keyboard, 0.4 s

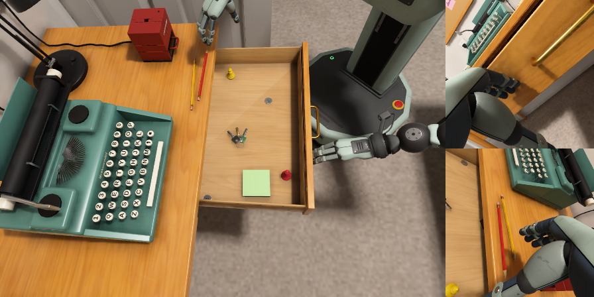R -67 540 559, 0 100 0, -76 0 -65, 81, tips 13 -10 103, 18 89 104, 3 90 105, -11 90 102. L 206 749 281, -42 91 3, 90 42 7, 81, tips 13 10 103, 18 -89 104, 3 -90 105, -11 -90 102. Camera 771, -11 92 39, 99 12 0

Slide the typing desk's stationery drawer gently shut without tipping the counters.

R> d1 s1 L> a7 f2 w1 e1 j1
